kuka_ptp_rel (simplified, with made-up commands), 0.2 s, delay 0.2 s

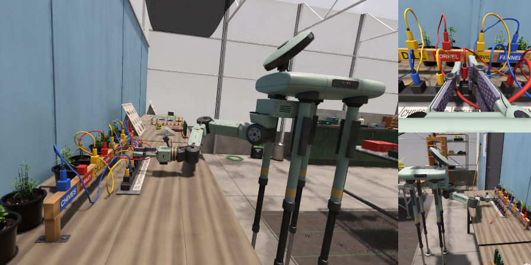R joints 53 91 -109 130 -13 -79 -77, 816 66 915, 100 0 -3, 0 -100 2, 12. Torso joints 610. Base. Camera 666 971 1174, -13 -98 -16, -99 12 8

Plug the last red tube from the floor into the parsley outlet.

PTP_REL {A1 -0.30, A2 -0.93, A3 -1.26, A4 -0.83, A5 -1.41, A6 0.10, A7 0.52}
GRIP(0.4)
